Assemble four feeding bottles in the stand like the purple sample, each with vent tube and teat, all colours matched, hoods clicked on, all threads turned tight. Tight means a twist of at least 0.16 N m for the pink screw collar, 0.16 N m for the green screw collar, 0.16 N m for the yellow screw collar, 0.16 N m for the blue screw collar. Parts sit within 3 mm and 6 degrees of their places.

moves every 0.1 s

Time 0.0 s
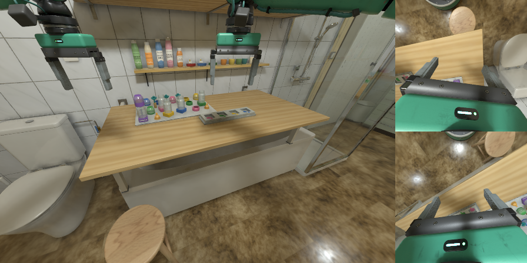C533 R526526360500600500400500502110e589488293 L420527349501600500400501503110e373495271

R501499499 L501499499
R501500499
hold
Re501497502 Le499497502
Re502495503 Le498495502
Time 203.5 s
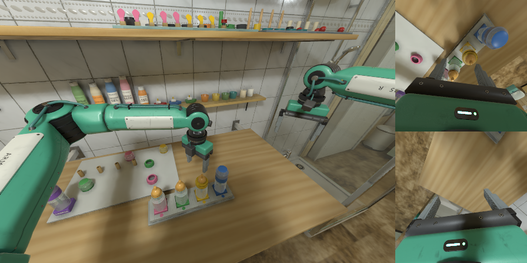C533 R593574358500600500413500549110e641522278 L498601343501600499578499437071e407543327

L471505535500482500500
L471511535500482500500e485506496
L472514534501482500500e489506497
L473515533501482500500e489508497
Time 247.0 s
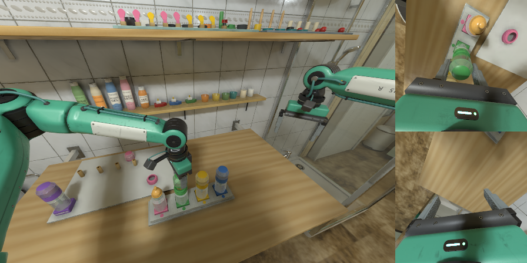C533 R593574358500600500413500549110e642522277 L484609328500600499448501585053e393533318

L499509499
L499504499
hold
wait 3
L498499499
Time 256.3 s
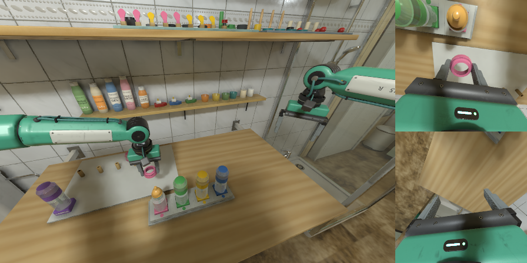C533 R593574358500600500413500549110e642522278 L450614343501600500403501475052e369536302

L515461471500485500500
L516465470499484500500
L517479468499484500500
L517497468500485500500e509489504
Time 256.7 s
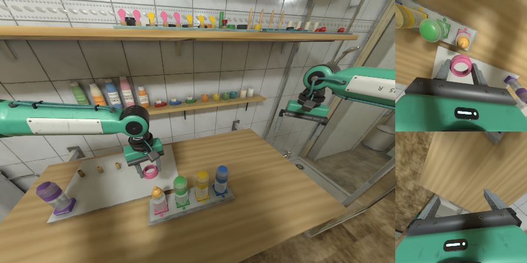C533 R593574358500600500413500549110e642522278 L458598328500600500414500450052e370528300

L512517477500486500500e510497508
L506531488499488499500e507508510
L502531495500492499500
L500524498500496500500
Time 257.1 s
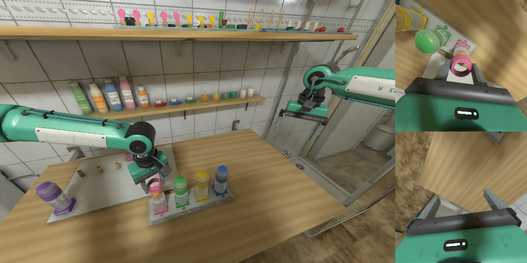C533 R593574358500600500413500549110e641522278 L462609322500600499424500435052e373529303

L499515498500498500500
L500508498
L500504499
L499501499
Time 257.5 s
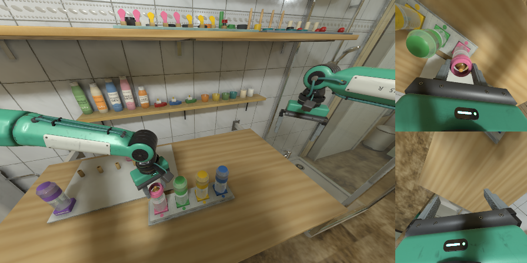C533 R593574358500600500413500549110e642522278 L462614322500600499425500434052e374532305

hold
hold
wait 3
L500502499
L500504499
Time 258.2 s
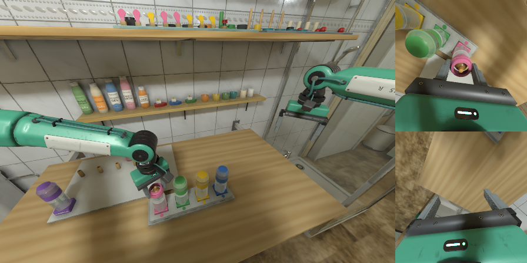C533 R593574358500600500413500549110e642522278 L462615322500600499425499434052e374532305

L499505499
L499504500
L500504499
L500504499
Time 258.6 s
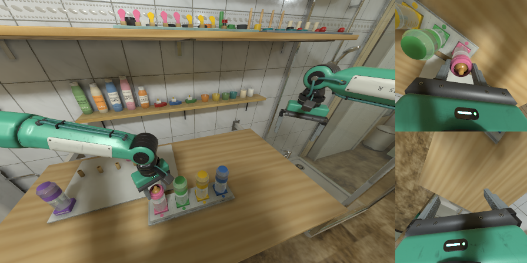C533 R593574358500600500413500549110e642522278 L462617322500600499425499434052e374533306

L500503499
hold
L500501498
L499502498
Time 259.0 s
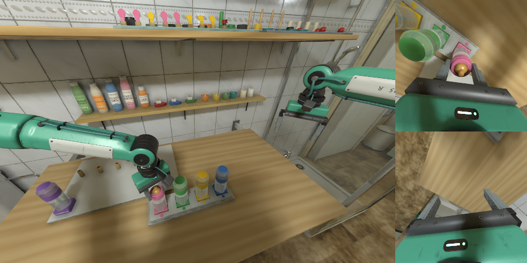C533 R593574358500600500413500549110e642522278 L462618322500600499425499434052e375534306

L499502499
hold
hold
hold
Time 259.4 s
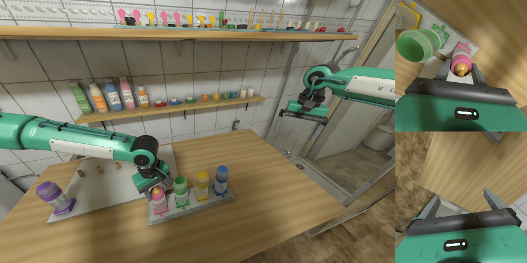C533 R593574358500600500413500549110e642522277 L462618322500600499425499434052e375534306

hold
L500500499
L500501499500503500500
L499502499500522500500e500500501
L499501499500543500500
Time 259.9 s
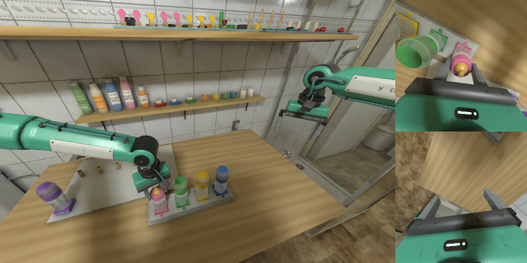C533 R593574358500600500413500549110e642522278 L462619322501600499411500454052e374534307

L499501498500552500500
L499501498500553500500e499505501
L499501498500554500500
L499501498500554500500
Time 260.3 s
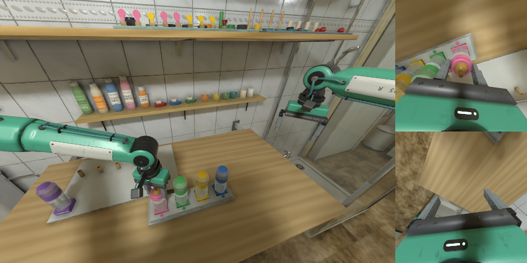C533 R593574358500600500413500549110e641522278 L462619322501600499406501533052e374536306

L499501499500554500500e502504502
L499501499500553500500
L499501498500554500500
L499501498500554500500e500504501
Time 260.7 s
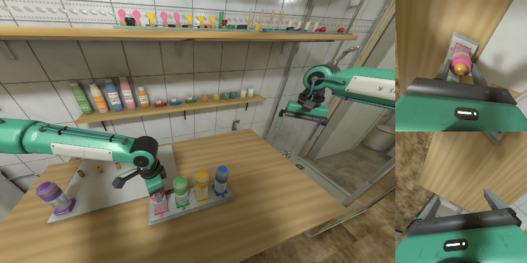C533 R593574358500600500413500549110e642522278 L462619322500600499460501591052e373539307

L499501498500554500500
L499501498500554500500
L499501498499553500500e499504501
L499501498499553500500
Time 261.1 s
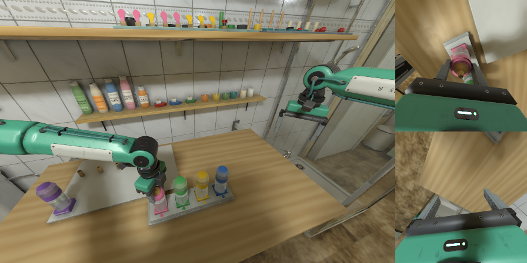C533 R593574358500600500413500549110e642522277 L462619322501600500539500592052e373540307

L499501498500553500500
L499501498499554500500e500503501
L499501498499554500500
L499501498499554501500
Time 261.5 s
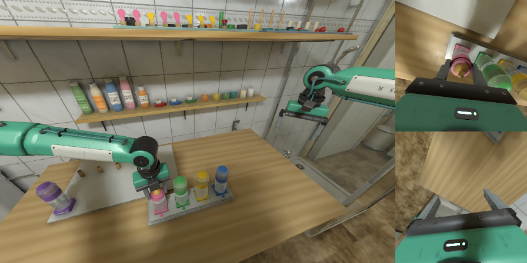C533 R593574358500600500413500549110e641522278 L462619322501600500594499533052e372541307

L499501498499553501500e500502502
L499501498499553500500
L499501498499554500500
L499501498499553501500e500503502
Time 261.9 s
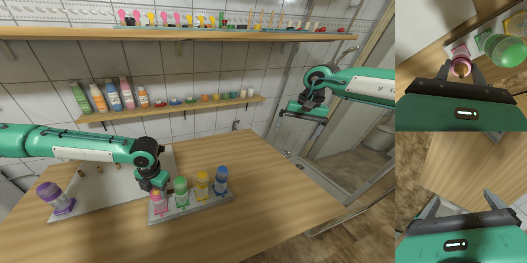C533 R593574358500600500413500549110e642522278 L462620322501600500589499454052e372543307

L499501498499553501500
L499501498499550501515e501502502
L498501498499530501500
L499500499500510500500
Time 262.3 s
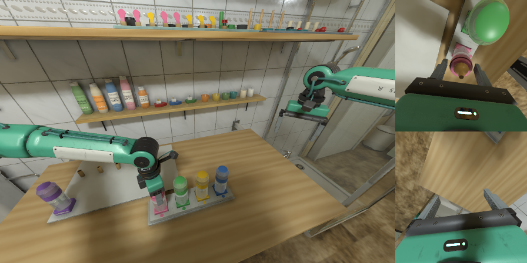C533 R593574358500600500413500549110e642522278 L462620322500600499549499413067e372543307

hold
L499499499500496500500
L499499499500478500500
L500499499500459500500e502497501
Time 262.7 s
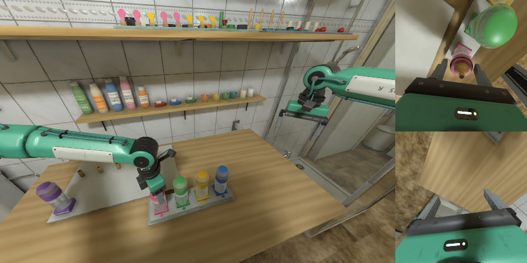C533 R593574358500600500413500549110e642522278 L462620322501600499568499426067e372544307

L500499499500451500500
L500499499500449500500
L499500499500449500500e503498501
L499500499500449501500
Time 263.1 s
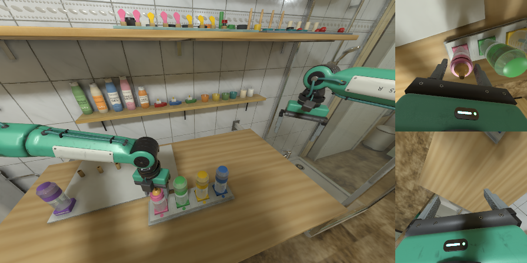C533 R593574358500600500413500549110e642522278 L462620322500600499600500496067e372542307

L500499499500449500500e503497501
L500499499501450500500
L499499499501449500500
L499500499500449500500e503498501
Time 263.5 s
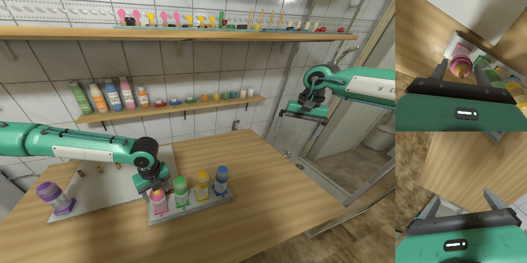C533 R593574358500600500413500549110e642522278 L462620322500600499574500568067e372542307

L499500499500449500500
L500499499500449500500e503496501
L500499498500449500500
L500499499500450500500
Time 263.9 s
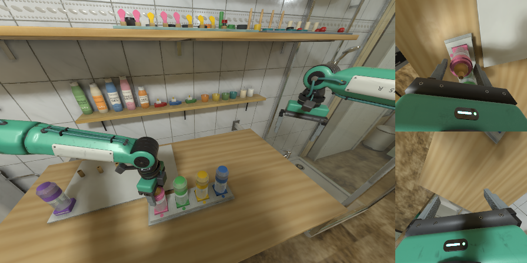C533 R593574358500600500413500549110e642522278 L462620322500600499504501600067e373540307

L499499499500449500500e501497500
L499499499500449500500
L500499499500449500500
L500500499500449500500e502496501
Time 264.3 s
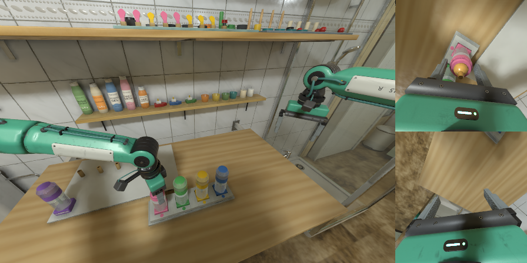C533 R593574358500600500413500549110e642522278 L462620322501600499432501573067e373539307

L499500499501450500500
L499499499501450500500
L500499498500449500500e503497501
L500499499500449500500
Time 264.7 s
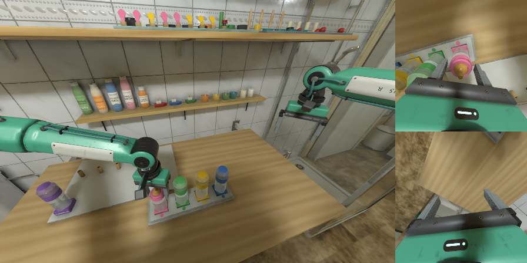C533 R593574358500600500413500549110e642522278 L462620322500600499400500504067e374537307

L499499499500449500500e502496500
L499500499500449500500
L500499499500450500500
L500499499500449500500e501495500
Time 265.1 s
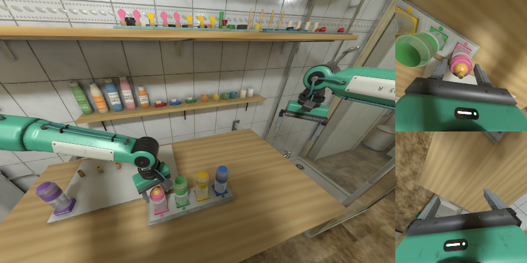C533 R593574358500600500413500549110e642522278 L462620322500600499426499432067e374536307

L499499499501449500500
L499500499501453500500
L500500499500472500500
L500499499500491500500
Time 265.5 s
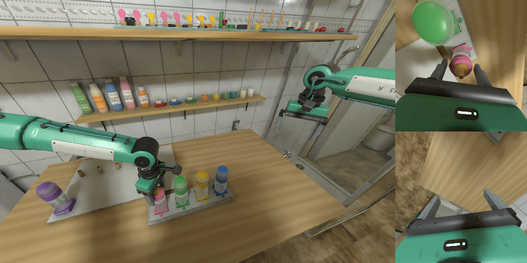C533 R593574358500600500413500549110e642522278 L462620322500600499472499404067e375534307

L499499499
hold
L499499498500500500500
hold
L500499499500500500475
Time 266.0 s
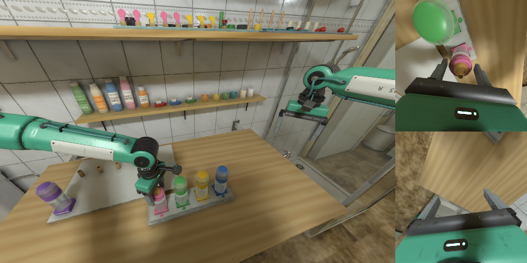C533 R593574358500600500413500549110e642522278 L462620322500600499473499404067e375534307

hold
hold
L499500499
L499500499500512500500e502499501
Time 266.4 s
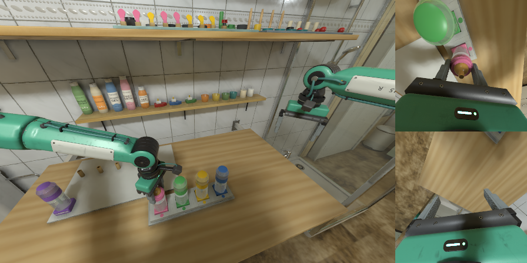C533 R593574358500600500413500549110e642522278 L462620322500600499473499404052e375534307

L500500499500532500500
L500500499500546499500
L500500499500551499500e500506501
L500500499500551499500
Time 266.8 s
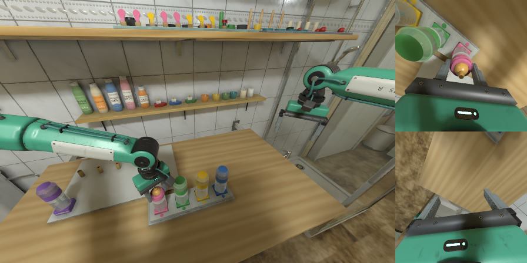C533 R593574358500600500413500549110e642522277 L462620322500600499422500438052e375535307

L500500499500551500500e499504501
L500500499499551500500
L500500499499551500500e499504501
L499500498499551499500
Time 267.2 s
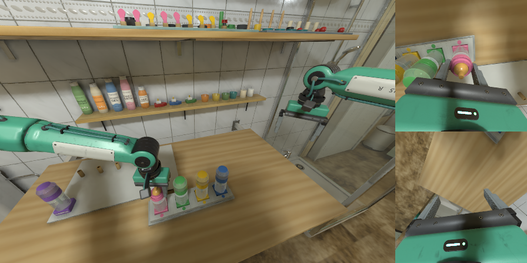C533 R593574358500600500413500549110e642522277 L462620322500600499401500512052e374537307

L499500498499550499500e498504500
L499500498500550500500
L500500498500551500500
L500500499499551500500e500504501
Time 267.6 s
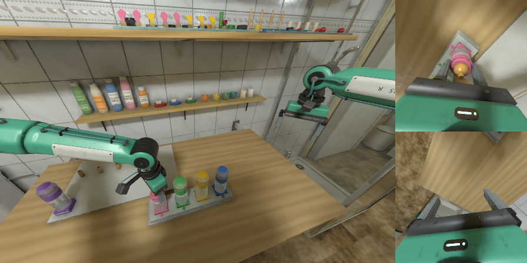C533 R593574358500600500413500549110e642522278 L462620322500600500438500578052e373539307

L499500499499551500500
L499500498499550500500e500503501
L499500498499550500500
L499500498499551500500
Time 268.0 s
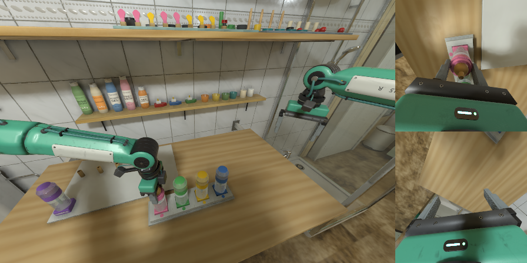C533 R593574358500600500413500549110e642522277 L462620322501600500511500599052e373540307

L499500498499551501500e501502502
L499500498500551501500
L499500498499550501500
L499500499499551501500e501502502
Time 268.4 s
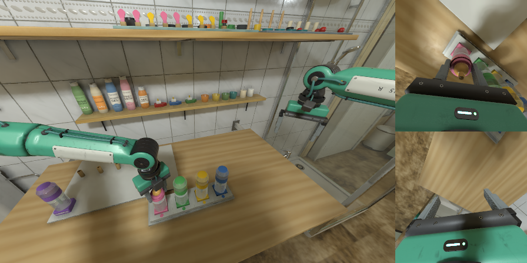C533 R593574358500600500413500549110e642522278 L462620322501600500578500562052e373542307

L499500499499551500500
L499500499499551500500e501502501
L499500499500551501500
L499500499500551501500
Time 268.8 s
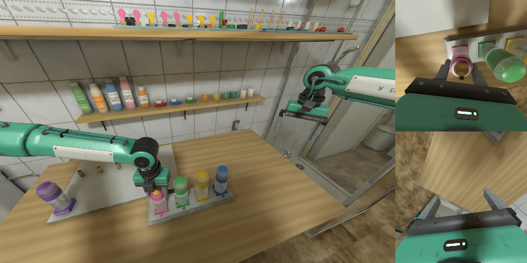C533 R593574358500600500413500549110e642522278 L462620322501600499599499488052e372542307

L498500499500550500500e502503501
L498500499500550500500
L499500499500551501500
L499500499500539501514e502500502
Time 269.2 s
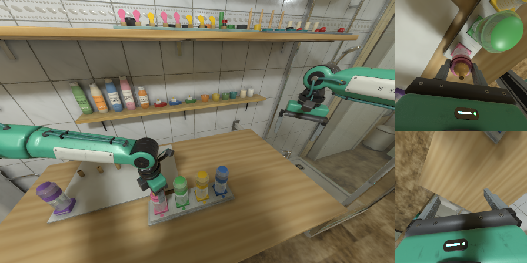C533 R593574358500600500413500549110e642522278 L462621322501600499562499422052e372544307

L499500499500519500500
hold
hold
hold
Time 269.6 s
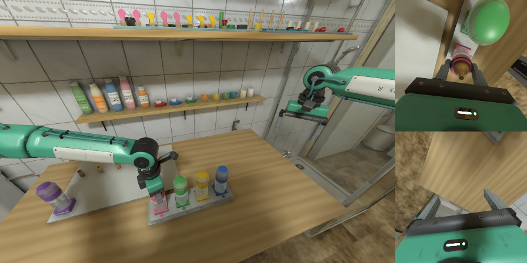C533 R593574358500600500413500549110e642522278 L462621322501600499548499413052e372543307

hold
hold
hold
L500499499500488500500
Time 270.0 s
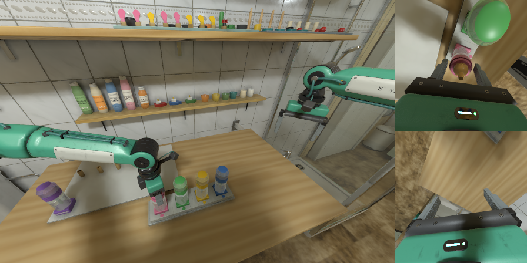C533 R593574358500600500413500549110e642522278 L462621322501600499551499414066e372543307

L500499499500466500500
L499500499500452501500e503498502
L499500499500448501500
L500499499501448500500e500497500
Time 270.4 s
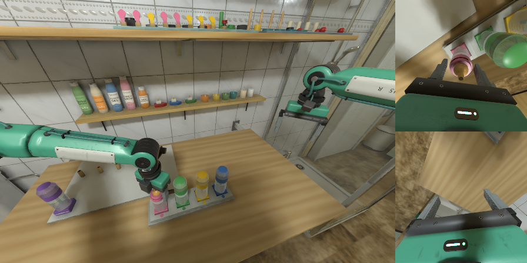C533 R593574358500600500413500549110e642522278 L462621322500600499595499469066e373543308

L499499499501448500500
L499499499501447500500e501497500
L500500499500447500500
L500499499500448500500e502498501
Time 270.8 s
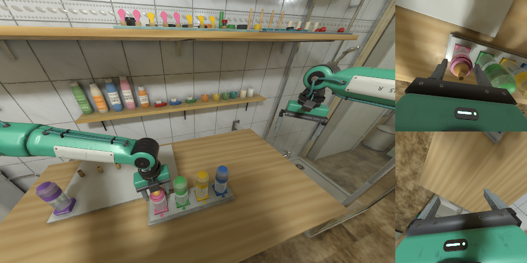C533 R593574358500600500413500549110e642522278 L462621322500600499588500548066e373542307

L499499499500447500500
L499499499500447500500e503498501
L499500499500448500500
L500499499500448500500e502497501
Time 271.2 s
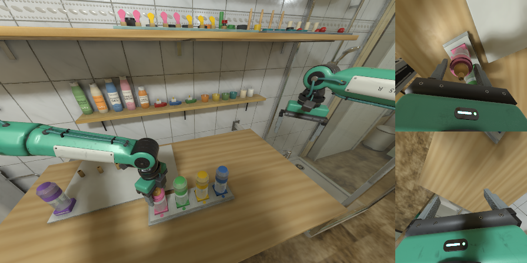C533 R593574358500600500413500549110e642522278 L462621322501600499526501597066e373541307

L500499499500447500500
L500499499501459500500
L499500499500481500500
hold
